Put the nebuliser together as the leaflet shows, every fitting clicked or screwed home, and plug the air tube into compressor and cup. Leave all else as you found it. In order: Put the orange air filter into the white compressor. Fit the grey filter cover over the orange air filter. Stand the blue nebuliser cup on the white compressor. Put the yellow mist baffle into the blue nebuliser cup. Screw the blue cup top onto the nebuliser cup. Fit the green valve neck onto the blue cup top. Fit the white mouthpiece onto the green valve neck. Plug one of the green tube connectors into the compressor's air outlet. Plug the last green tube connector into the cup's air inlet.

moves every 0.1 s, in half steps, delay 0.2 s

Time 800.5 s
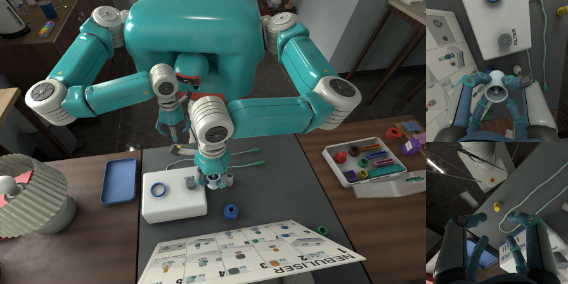C553 R469641369500600500517500401050t500468623i531500623m500532623r469500623e399595355 L501623316500600501436500577028t500519622i521500622m500478623r479500622e567581341

L396510508
L401518506500498500500
L410518506
L431514507499498502500t500471480i460499468r540499468
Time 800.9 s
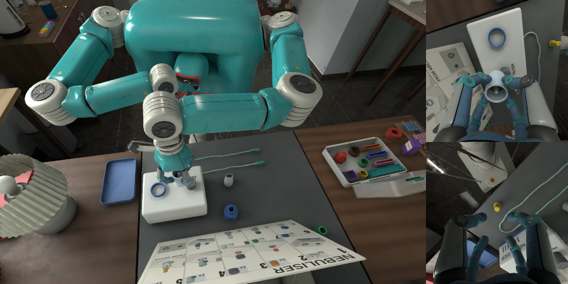C553 R469641369500600500517500401050t500468623i531500623m500532623r469500623e399595355 L478623317500600500435500576028t500519622i521500622m500478623r479500622e544579341

L456508505
L479502502i460499468r540499468
Li460499467r540499468
Li460499467r540499468
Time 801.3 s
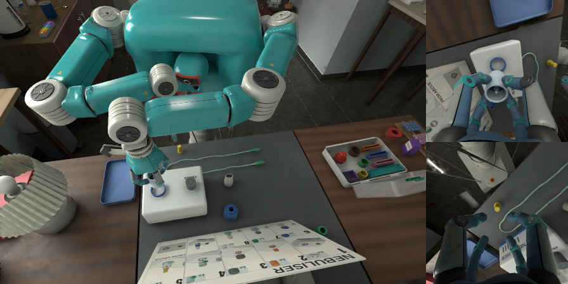C553 R469641369500600500517500401050t500468623i531500623m500532623r469500623e399595355 L462627317500600501434499575028t500519622i521500622m500478622r479500622e527580346

Li460499468r540499469
L501500503i460499468r540499468
L500514504498496499500i460499468r540499468
L499532506498492499500i460499467r540499468
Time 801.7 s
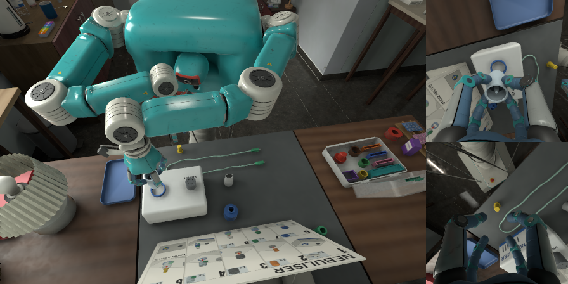C553 R469641369500600500517500401050t500468623i531500623m500532623r469500623e399595355 L462627317500600500434499575028t500519622i521500622m500478622r479500622e528580346

L499546508500490500500i460499467r540499468
L499552508499490502500i460499467r540499468
L499542506i460499467r540498468
L500530504i460498467m500542465r540498468
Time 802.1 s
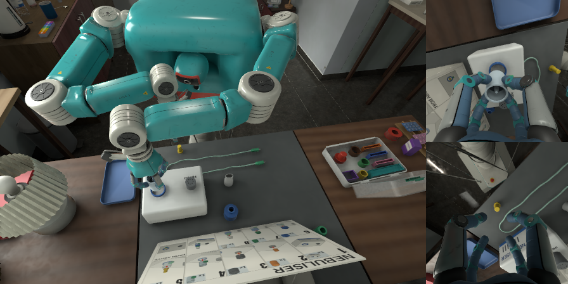C553 R469641369500600500517500401050t500468623i531500623m500532623r469500623e399595355 L461635318500600500429500571028t500519622i521500622m500478622r479500622e528585346

L499524502i460498467r540498468
L499522502i460498467r540498468
L501518503i460498468r539498469
L501518503t500471479m500542467
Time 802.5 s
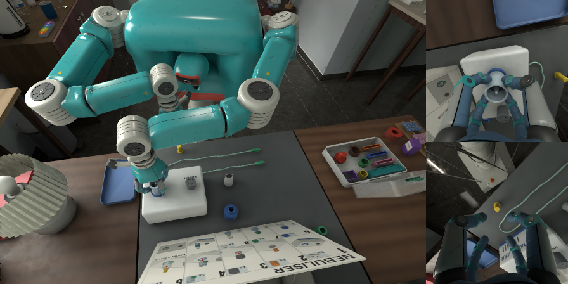C553 R469641369500600500517500401050t500468623i531500623m500532623r469500623e399595355 L461641318499600499428500570028t500519622i521500622m500478622r479500622e528587346

hold
hold
R500510500t500504500i497500500m500496500r503500500 L501520503
R500528500t500505500i496500500m500495500r504500500 L501524503
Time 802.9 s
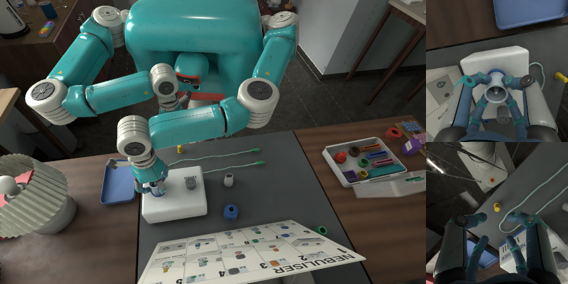C553 R470641369500600500517500401050t500468623i531500623m500532623r469500623e399595355 L461641318499600499428500570028t500519622i521500622m500478622r479500621e528587346

R501550503m500495500 L501528503
R501564503t500505500i496500500m500495500r504500500 L501530503
R502570501t500504500i496500500m500495500r504500500 L501530503
R500566500i496500500r504500500
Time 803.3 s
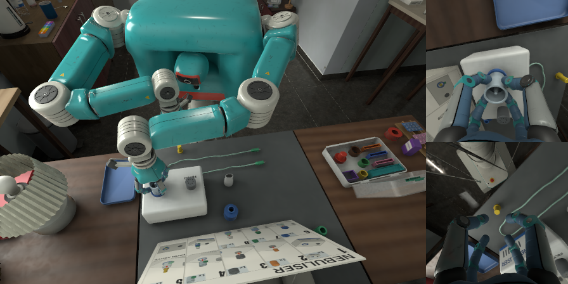C553 R470649369500600500516500401041t500473623i528500623m500527623r472500623e399601356 L461641318499600498428500570028t500518621i521500622m500477622r480500621e528587346

R498552499t500503499i496500499m500495498r504500499
R499534497t500510496i486500495m500485494r514500495
R499516497t500502499i497500499m500497499r503500499
Rt500506498i491500497m500491497r509500497
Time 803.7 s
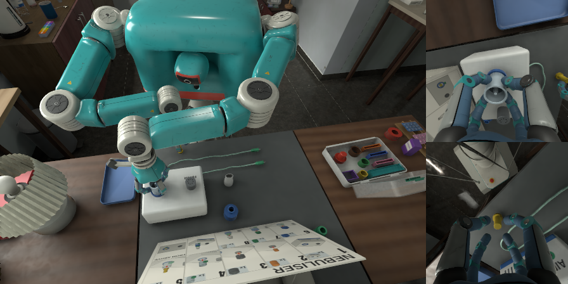C553 R470662370500600500516500401031t500477623i523500622m500522622r477500622e398608358 L461641318499600498429501570028t500518621i521500621m500477622r480500621e528587346

Rt500495502i506500503m500507503r494500503
Rt500496502
hold
hold
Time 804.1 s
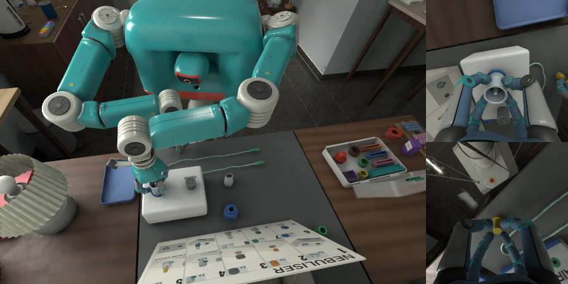C553 R470664370500600500516500401020t500482621i516500620m500515620r484500620e398608359 L461641318499600498429501570028t500518621i521500621m500477622r480500621e528587346

R500498496
R498498495
hold
hold
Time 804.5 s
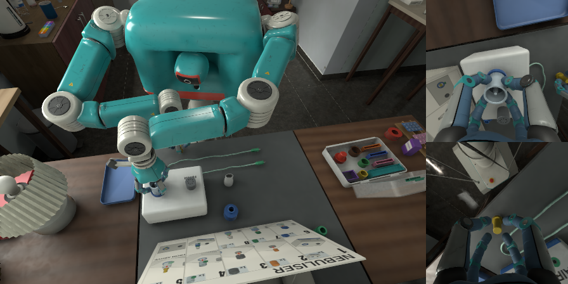C553 R470664369500600500516500401031t500478623i523500623m500522623r477500623e398608359 L461641318499600498429501570028t500518621i521500621m500477622r480500621e528587346

hold
L501520503
L501510503
L501500503
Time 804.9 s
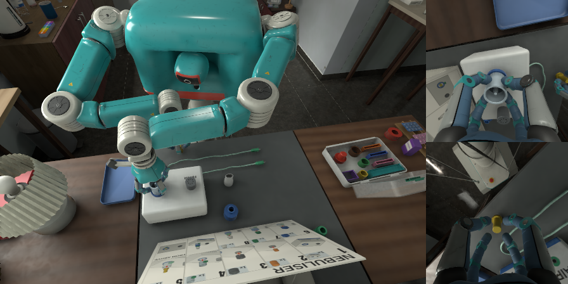C553 R470664369500600500516500401031t500478623i523500623m500522623r477500623e398608359 L461641318499600498429501570028t500518621i521500622m500477622r480500621e528587346

R500498500 L501494503
L501492503
hold
hold
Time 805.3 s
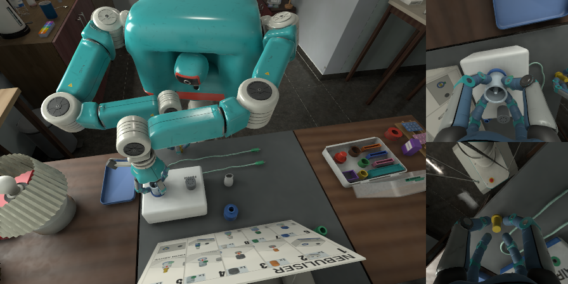C553 R470664369500600500516500401031t500478623i523500623m500522623r477500623e398608359 L461641318500600499429500570028t500518621i521500622m500477622r480500621e528587346

Rt500508500i492500500m500492500r508500500 L501496503t500484492i476500487m500526487r523500488
R502500505t500503499i495500498m500495498r505500498 Lt500499500i499500500m500501500r501500500
Rt500514494i479500490m500480490r521500490 L501494503t500501500i501500500m500499500r499500500
R502500505t500504500i495500500m500496500r505500500 L501492503t500502500i502500500m500498500r498500500
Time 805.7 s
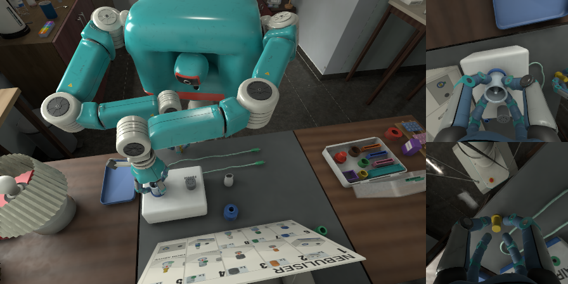C553 R470664369500600500516500401025t500481623i520500623m500520623r480500623e398608359 L461641318500600499429500570029t500519622i521500622m500477623r479500622e528587346

Rt500501501i500500502m500500502r500500502 L501482503t500503499i502500499m500497499r497500499
Rt500503499i494500498m500496499r506500498 L504470502500498500500t500508500i507500500m500493500r492500500
Rt500516489i476500482m500478484r524500482 L517458501497494503500t500518501i518500500m500484500r483500501
R501496503t500528478i463500465m500463466r537500465 L538452499494488504500i516500500m500486500
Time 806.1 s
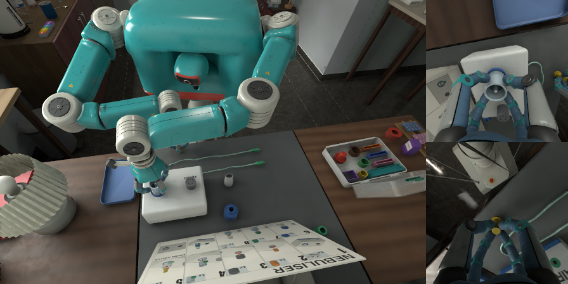C553 R470664369500600500516500401014t500486622i514500622m500513621r486500622e399609359 L461639318500600499428500570035t500522622i525500623m500474623r477500622e528586346

R502484501t500527479i464500467m500465468r536500467 L564468498492480508500i511500500
R499466497i465500469m500467471r535500469 L582488497490472513500t500505500m500496500e607516476
R496448479 L593500498487470514500r497500500
R493434457 L594500496488470512500
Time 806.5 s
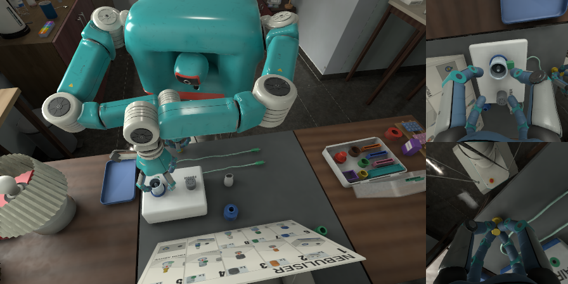C553 R470662369500600500516500401008t500488621i511500620m500509619r489500620e398607358 L471631318496600494421500561066t500539623i540500623m500460623r461500623e545584341

R486432437 L593500498488470512500
R484434423 L590500499488470512500
R485436417 L590502499488470512500
R487436416 L589508498488470512500
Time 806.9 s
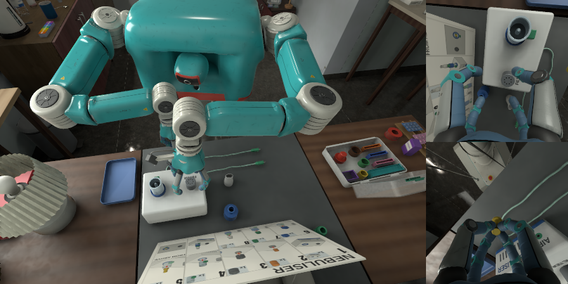C553 R469651361500600500517500401008t500488621i511500620m500509619r489500620e396600356 L489632317490598484410498544069t500541623i541500623m500459623r459500623e564586341

R486436417 L581520499488470512500
R486436417 L572534499488470512500
R484436418 L562548499488472512500
R485436417 L553556499489474510500
